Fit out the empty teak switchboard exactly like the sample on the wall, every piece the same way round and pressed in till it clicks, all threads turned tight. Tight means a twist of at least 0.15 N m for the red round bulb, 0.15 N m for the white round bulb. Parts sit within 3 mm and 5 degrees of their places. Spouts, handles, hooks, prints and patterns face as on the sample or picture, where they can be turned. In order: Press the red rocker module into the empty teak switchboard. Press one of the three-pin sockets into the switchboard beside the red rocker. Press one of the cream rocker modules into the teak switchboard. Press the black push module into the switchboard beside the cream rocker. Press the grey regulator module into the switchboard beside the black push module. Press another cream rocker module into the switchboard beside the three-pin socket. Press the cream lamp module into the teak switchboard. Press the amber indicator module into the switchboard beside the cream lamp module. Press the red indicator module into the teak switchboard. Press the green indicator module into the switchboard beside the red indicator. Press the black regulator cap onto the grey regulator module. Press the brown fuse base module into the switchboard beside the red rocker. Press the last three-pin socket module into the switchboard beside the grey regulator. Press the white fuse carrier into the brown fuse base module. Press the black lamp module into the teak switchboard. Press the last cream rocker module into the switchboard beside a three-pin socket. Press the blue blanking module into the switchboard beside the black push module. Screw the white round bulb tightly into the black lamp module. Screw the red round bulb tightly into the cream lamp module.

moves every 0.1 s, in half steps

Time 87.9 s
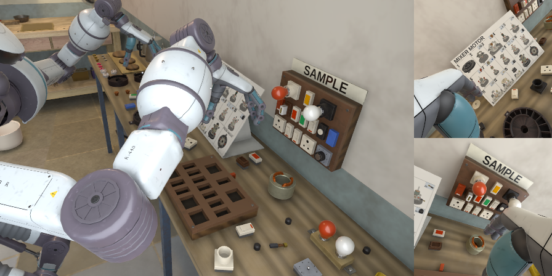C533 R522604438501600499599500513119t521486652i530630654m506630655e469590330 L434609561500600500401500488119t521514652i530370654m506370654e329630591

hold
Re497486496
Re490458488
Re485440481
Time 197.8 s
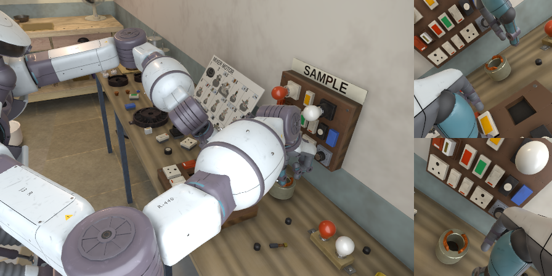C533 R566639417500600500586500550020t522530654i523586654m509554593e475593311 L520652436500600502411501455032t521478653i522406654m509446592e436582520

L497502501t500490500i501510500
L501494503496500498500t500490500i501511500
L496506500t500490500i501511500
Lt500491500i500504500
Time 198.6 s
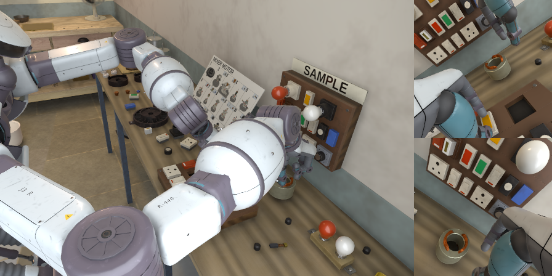C533 R566639417500600500586500550020t522530654i523586654m509554593e475592311 L520653436500600500411500455005t522461652i524426654m509446591e435582522

L500522500t501493498i501506498m500500496
L498528499499500502500t500495499i500505499m500500496
L498536499t500495499i500506498m500500496
L500542500t500495499i501507498m500500496
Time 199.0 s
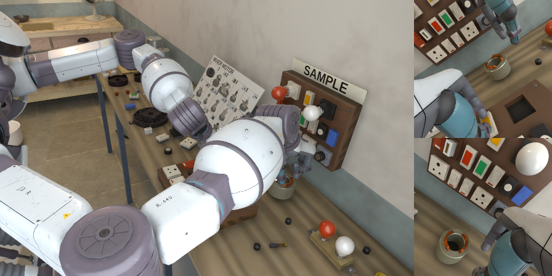C533 R566638417500600500586500550020t522530654i523586654m509554593e475592311 L520654436501600500411501454000t522457651i524427653m509446586e435584522

L500544500t501494499i502508498m500500496
Li501508498
L498534499t500496499i500505499m500500501
L499522497t499503501i499498501m500499505
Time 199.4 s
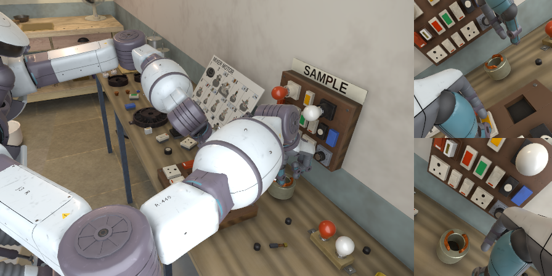C533 R566638417500600500586500550020t522530654i523586654m509554593e475592311 L520654436502600500411501454000t522457651i524427653m509446583e435584522

L498508499t500510502i499490502m500500506
L498494499t500515502i498485502m500500504
L500492500t500516502i498483502m500500503
Lt500509500i498486500m500500503
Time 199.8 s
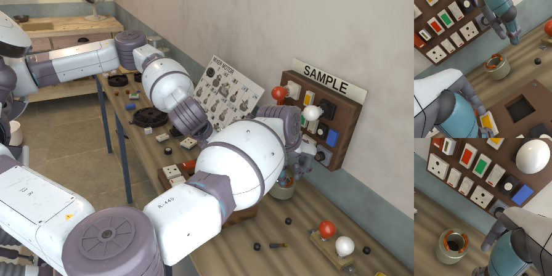C533 R567639417500600500586500550020t522530654i523586654m509554593e475592311 L520653436500600500411500455018t522469653i523415655m509446589e435584522

Lt500502500i500497500
Lt500499500i500502500m500500503
L500498500t500501500i500502500
R492500503 L497488503t499505500i499497500
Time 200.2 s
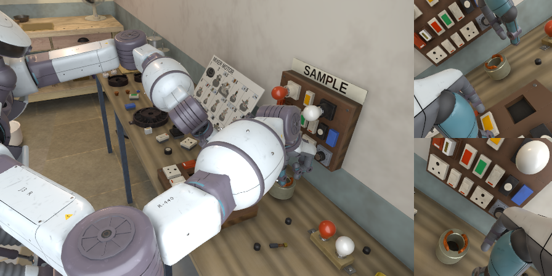C533 R566639417500600500586500550020t522530654i523586654m509554593e475592311 L520653436500600500411500454022t522472653i522412655m509446592e435584522

R480500511 L492476512t500508500i499492500e490478513
R451500526 L478468534500502500500t500507500
R423500545 L460470561500504500500
R406500568e502492505 L440482590500506500500e444490596
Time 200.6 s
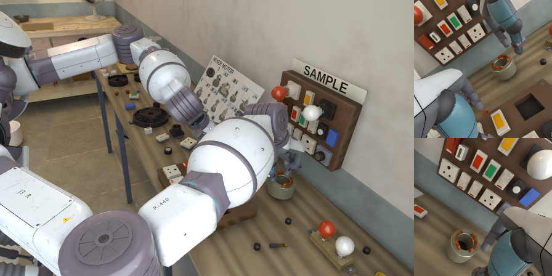C533 R558639421500600500586500550020t522530654i523586654m509554593e474592310 L516647442500600500410500456034t521479653i521404655m509446592e431580529

R404498584e513486521 L430492609500506500500e426490612
R420500596e525486542 L425500620499506502500e414496615
R442502601499498502500e537488560 L421502623499508502500e402498616
R470502607e544488579 L422502621499508502500e392502614
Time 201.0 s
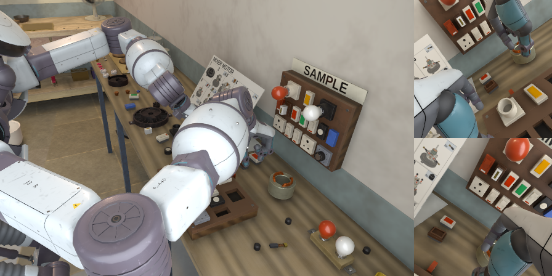C533 R541639440501600500586499551020t522530654i523586654m509554593e479590317 L501646465501600500408501460034t521480653i521404655m509446592e414579552

R493504613e546488593 L422502621499508502500e386502603
R520520618e549496607 L420500620501506503500e380506598
R539540618e547506615 L420500622501506503500e372508592
R553564607e541522610 L421500623499506502500e364514584
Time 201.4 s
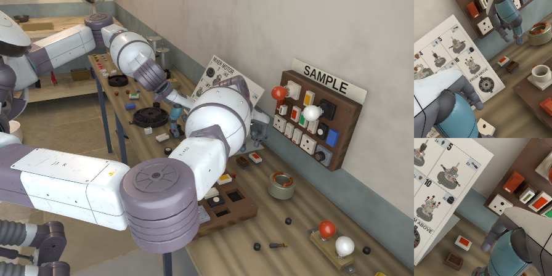C533 R544642463500600500586500551020t522530654i523586654m509554593e488588338 L484646490501600500406501465034t521480653i521404655m509446592e389580573

R555580588e531532597 L422502621499508502500e356516574
R540568557 L422500621499508502500e348518566
R525540528 L421500618502508501500e347518554
R510516507 L419498619502506501500e345524543
